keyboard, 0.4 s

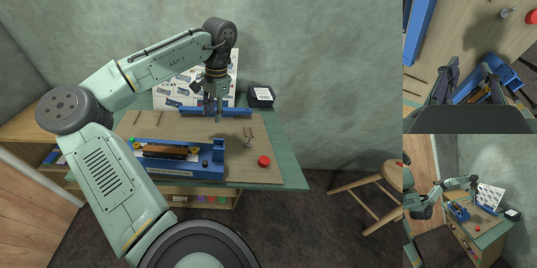R 42 358 439, 0 100 -1, 52 -1 -86, 46. Base. Camera 518, 0 73 69, 100 0 0

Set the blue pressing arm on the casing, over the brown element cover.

> d18 f26 w102 e21
